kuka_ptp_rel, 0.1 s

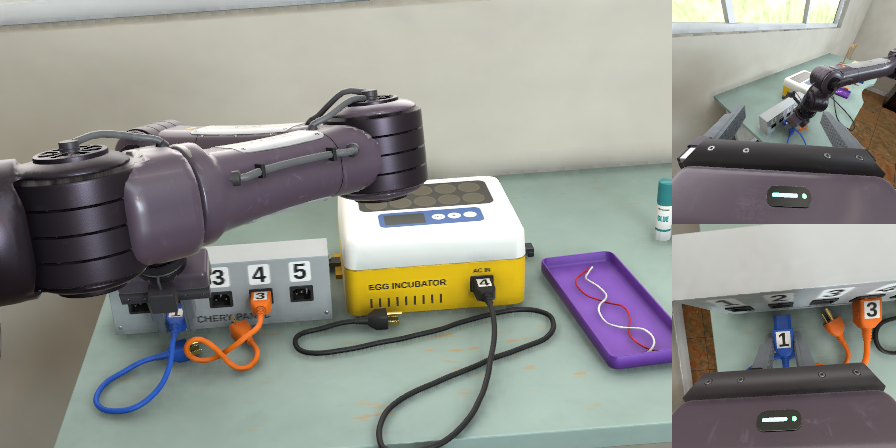R joints 79 70 -92 118 -68 -28 -36, 478 -298 44, 38 -8 -92, -20 -98 0, 26. L joints 48 37 -31 140 -60 -24 -84, 404 -59 343, 45 -85 -27, -88 -47 1, 110. Torso joints 681. Camera -641 -266 686, 88 -20 -42, -25 -97 -6

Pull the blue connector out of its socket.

R: PTP_REL {A1 -0.03, A2 -0.56, A3 0.02, A4 -0.18, A5 -0.20, A6 -0.12, A7 0.40}
R: GRIP(0.0)
L: PTP_REL {A1 -0.03, A2 -0.01, A3 -0.01, A4 -0.09, A5 0.03, A6 0.03, A7 -0.08}
